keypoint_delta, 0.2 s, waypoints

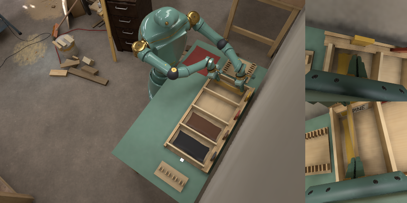R 381 1497 939, 46 87 -18, -52 10 -85, 2. L 547 1497 831, 24 90 -37, -62 -15 -77, 2. Base. Camera 2396, -8 89 45, 100 9 0

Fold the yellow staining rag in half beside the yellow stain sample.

R494511493495500489499498497 L493510491503500503497499496 B500500500
